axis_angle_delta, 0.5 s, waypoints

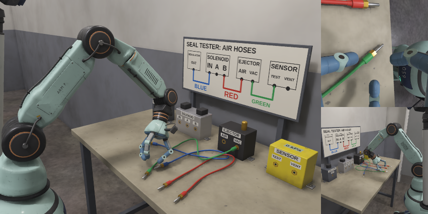R 332 -154 898, -56 -33 -76, -77 55 33, 51, tips 0 -34 137, 29 17 135, -29 17 136. Base. Camera -160 -843 1388, 59 75 -32, 79 -62 0

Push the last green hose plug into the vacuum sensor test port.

position: -2.1 -1.1 -3.0; rotation: 0.45 -0.75 -0.48 6.0; gripper: 2.8; thumb: 0.0 1.2 -0.4; index: -1.1 -0.7 -0.2; middle: 1.1 -0.6 -0.3
